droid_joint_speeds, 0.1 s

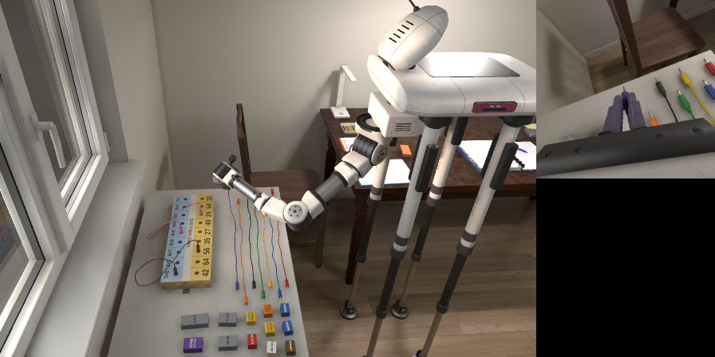R joints -34 58 80 88 -92 -70 -125, 752 -257 835, -10 -68 -72, -99 16 -2, 10. Torso joints 673. Base. Camera 735 1275 1907, -8 -82 -56, -100 8 2

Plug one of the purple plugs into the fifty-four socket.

[0.52, 0.70, -0.03, -0.58, -0.07, -0.79, 0.57, 1.00, 0.000, 0.000, 0.000, 0.00]
